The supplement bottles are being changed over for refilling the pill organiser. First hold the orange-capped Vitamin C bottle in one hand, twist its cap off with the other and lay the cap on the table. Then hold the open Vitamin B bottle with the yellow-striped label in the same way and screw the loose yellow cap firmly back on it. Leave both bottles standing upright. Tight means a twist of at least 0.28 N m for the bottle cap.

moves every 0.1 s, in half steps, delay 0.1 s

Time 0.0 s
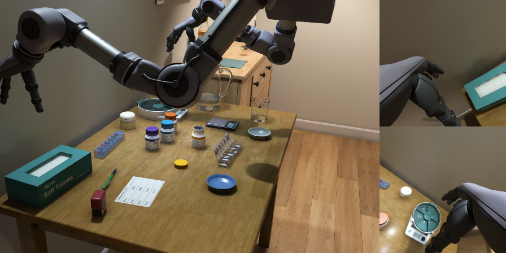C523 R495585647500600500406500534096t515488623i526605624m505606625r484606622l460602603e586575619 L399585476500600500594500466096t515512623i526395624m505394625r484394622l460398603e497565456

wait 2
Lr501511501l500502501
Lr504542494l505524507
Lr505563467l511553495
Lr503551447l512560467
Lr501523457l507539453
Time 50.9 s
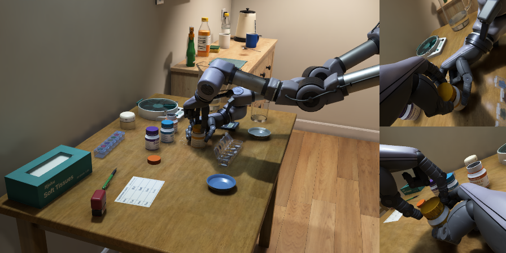C523 R512652584473542414405500530043t515517624i523575625m505576625r488543556l472540551e624602620 L512641584500600500542500409041t515483624i523427626m505426626r488459557l473462552e599597549

L500500500500456500500t500503500i500497500m500497500
L502504501500430500500t500506500i501492500m500494500r500500502l500500502
L500502500500412500500t500504500m500494500r500501505l500501504
L502502501500404500500t500501500i500496500r500501506l500501505
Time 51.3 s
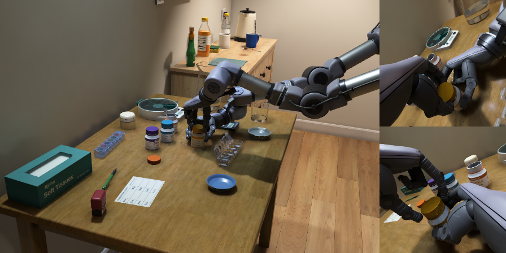C523 R512652584473542413404500530043t515517624i523575625m505576625r488543556l472540551e624602620 L512641584500600500573500431050t515487625i523421626m505422626r488459558l473462554e607606554

L500500500498402499500r500501506l500500504
L499500502497402501500r500500504l500500503
L499500502497400501500
L499500502497402501500r500500501
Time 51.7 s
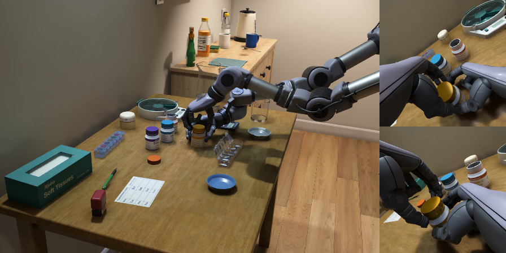C523 R512652584473542413405500530043t515517624i523575625m505576625r488543556l472540551e624602620 L512641584501600500600499504052t515487625i524419626m505419626r489460565l473463559e613607563

L500498500497408501500r500500501
L500498500497442501500
L500500500497476501500
hold
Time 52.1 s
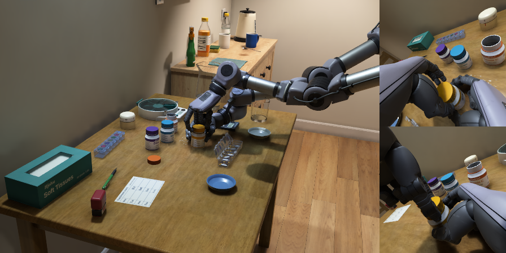C523 R512652584473542413405500530043t515517624i523575625m505576625r488543556l472540551e624603620 L512641584500600500589500546052t515487625i524419626m505419626r489460566l473463559e611600567

hold
hold
hold
hold
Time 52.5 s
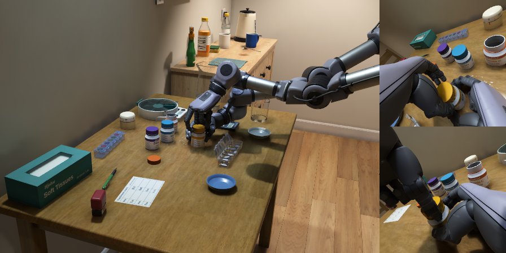C523 R512652584473542413405500530043t515517624i523575625m505576625r488543556l472540551e624603620 L512641584500600499589500546052t515487625i524419626m505419626r489460566l473463559e610600567

L502502501
hold
hold
hold
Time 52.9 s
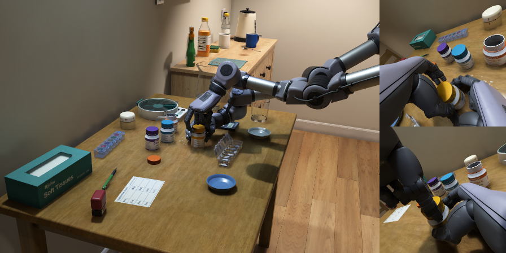C523 R512652584473542413405500530043t515517624i523575625m505576625r488543556l472540551e624603620 L512641584500600499589500546052t515487625i524419626m505419626r489460566l473463559e611600568

L500500500500502500500t500496500i500503500m500504500
L500498500500504500500t500495500i500505500m500506500
L500498500500506500500t500495500i499506500
L500500500500506500500t500496500i499507500m500506500
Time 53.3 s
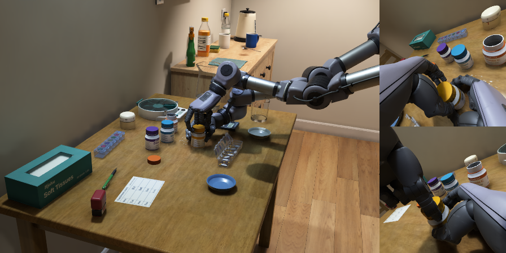C523 R512652584473542413405500530043t515517624i523575625m505576625r488543556l472540551e624603620 L512641584500600499590500544043t515483625i523424626m505425626r489460566l473463559e611600567

L500500500t500496500i499508500m500506500
L500498500500504500500t500496500i500502499m500503500
L500498500500506500500t500492498i500506498m500504498
L500500500500510500500t502477494i499513496m500510496r500500497l500500498
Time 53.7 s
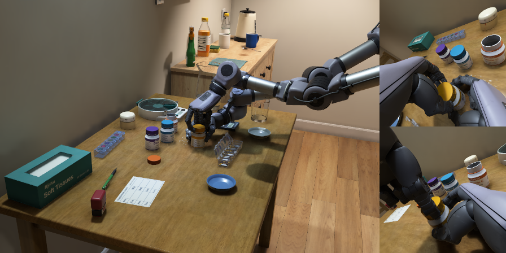C523 R512652584473542413405500530043t515517624i523575625m505576625r488543556l472540551e624603620 L512641584500600499591500541039t515481625i523426626m505427626r489460566l473463559e611601567

L500500500500532500500t503464488i498521495m500517493
L500498500501556498500t503462486i498522494m500518493r500500497l500500497
L501498498503570499500t503462486i498523494m500519493r500500497
L499498497502574501500l500500498
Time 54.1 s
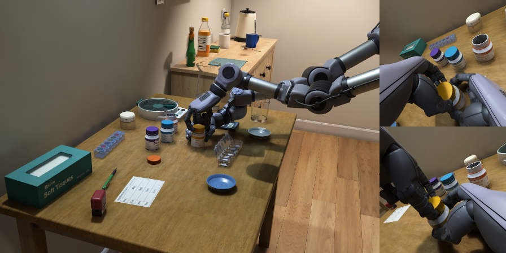C523 R512652584473542413405500530043t515517624i523575625m505576625r488543556l472540551e624603620 L512641584501600500600499508036t515479624i523428625m505428625r489460562l473463556e613606564

L498498499500572500500r500500497l500500498
L500498500500566500500r500500497l500500498
L500498500500566500500
L500498500500566500500r500499497l500499498
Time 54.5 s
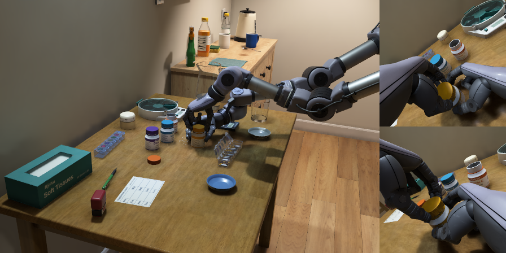C523 R512652584473542414405500530043t515517624i523575625m505576625r488543556l472540551e624603620 L512641584500600499594500466035t516479624i523428626m505429625r489460559l473463554e611608558

L500498500501566498500
L500498500503560499500
L501498498502540501500t499463486i498523493r500499499l500499499
hold
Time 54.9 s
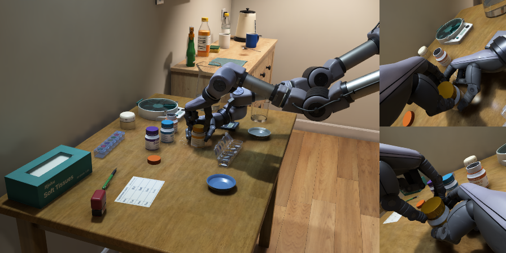C523 R512652584472542414405500531043t516517625i523574625m505575624r488543556l472540551e624603619 L512641584500600499571499430035t521478624i523427626m505429625r488459557l473462552e605604552

Ri499482495 Lt496463486r500498499l500499499
hold
R500500500500500500500 Lt495463486l500499499
hold
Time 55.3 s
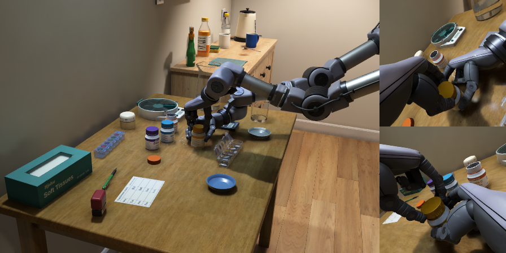C523 R512652584472542414405500531043t517516625i523574625m505575624r488543556l472540551e625603619 L512641583500600499570499428035t520478624i523427626m505429625r488457556l472460551e605604552

Rt501541486i499482496
Lt495463486
Rt500536489i499485497m500484496 Lt496468489i499520494m500515494
Rt500515498i500494499m500493499 Lt497486497i499509498m500507498
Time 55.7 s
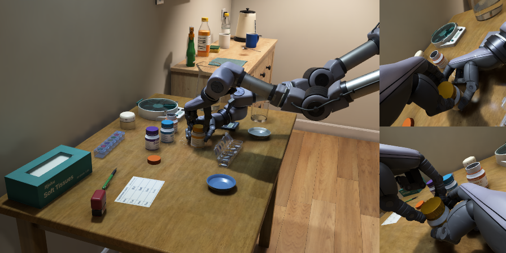C523 R512652584470542414405499532043t517516625i523573625m505574624r488543556l472540551e625603619 L512641584500600499570500428035t519478624i523427626m505429625r488457556l472460551e605604552

Rt500499500i500500499m500499500 L500498500500500500500t501500500i500499500m500501500
Ri500501500m500501500 L500500500500498500500t500501500m500499500
L499500502500498500500i500499500
Rt500501500i500501500m500501500 L500500500500498500500t499500500m500499500
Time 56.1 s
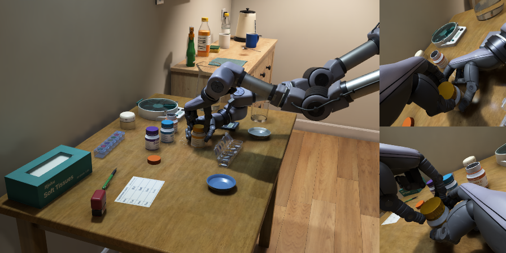C523 R512652584471542414405500532047t517513625i523575625m505576624r488543556l472540551e625603619 L512641584500600499571500429039t520481624i523426626m505428625r488457556l472460551e606605553

Rt500499500i500502500m500502500 L500500500500496500500t499501500i500498500m500498500
Rt499495499i501506500m500506500r500499502l500499502 L502500501500496500500t498505500i500495500m500494500r500501502l500501502
Rt498492499i501510500m500511500r500498506l501498505 L502500501500496500500t496508499i501493499m500489499r500502506l500501504
Rt498492500i501511501m500512501r500497507l501497506 L500486500t496507500m500492500r500503506l500501504
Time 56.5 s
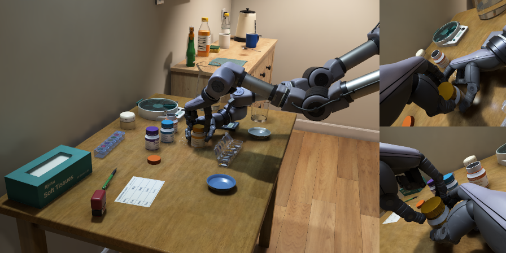C523 R512652584472542414405500531054t517511624i523579625m505580624r488543557l472540552e625603619 L512641584500600499573500431046t519484624i523422626m505423626r488457557l472460552e606605553

R499498502t499493500i501511501m500511501r500498506l500498505 L499466497500498500500m500496500r500502507l500501505
R505478521500498500500i501506500r500499504l500499504 L499448491t499501500r500501505l500501504
R515452548500496500500i500502500m500502500r500500503 L500442481l500501504
R525436566m500499500 L503440463
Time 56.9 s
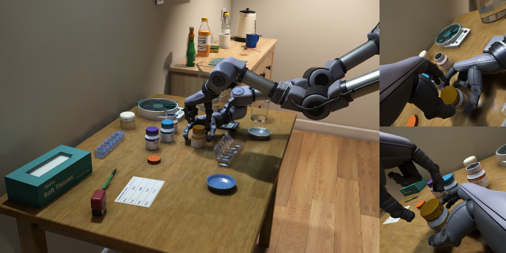C523 R513647588473542414405500530074t515503624i525591625m505593625r489540565l473537559e629609619 L512632582500600499573500432057t516489624i524418625m505417625r489460565l473462558e605604553

R524424570m500498500 L503438444r500500501
R521418567 L502438430
R519414564498500499500 L502436424
R515438546 L503454446
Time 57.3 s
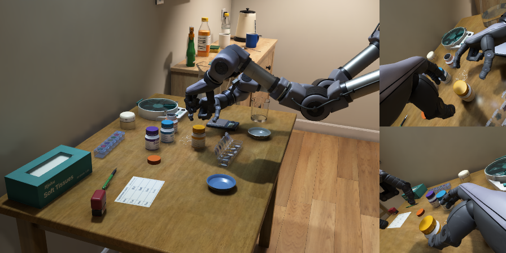C523 R517633601473543414405500530074t515502624i525591626m505591625r489540566l473537559e635616621 L513620571500600499574500432056t516489624i524418625m505417625r489460566l473462559e602603545

R507470522500500500500 L503478474
R502492505
hold
hold
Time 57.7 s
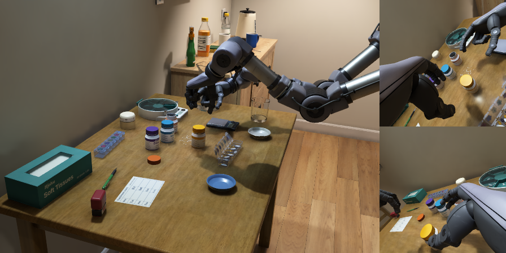C523 R519627605473543414405500530074t515502624i525591626m505591625r489540566l473537559e635617622 L513616565500600500573500432057t516489624i524418625m505417625r489460566l473462559e601603543

hold
hold
hold
hold
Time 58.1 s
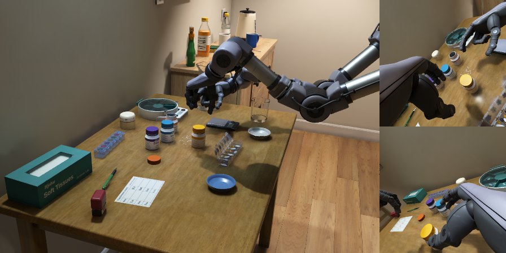C523 R519627605473542414405500530074t515502624i525591626m505591625r489540566l473537559e635617622 L513616565500600499573499432057t516489624i524418625m505417625r489460566l473462559e601603543

hold
hold
hold
hold
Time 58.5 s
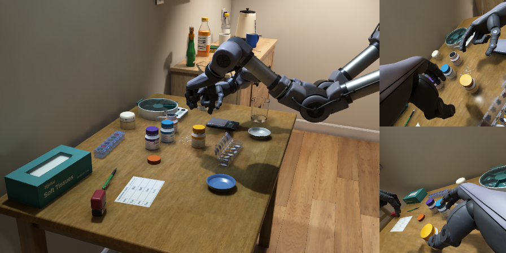C523 R519627605473542414405500530074t515502624i525591626m505591625r489540566l473537559e635617622 L513616565500600499573499432057t516489624i524418625m505417625r489460566l473462559e601603543

done
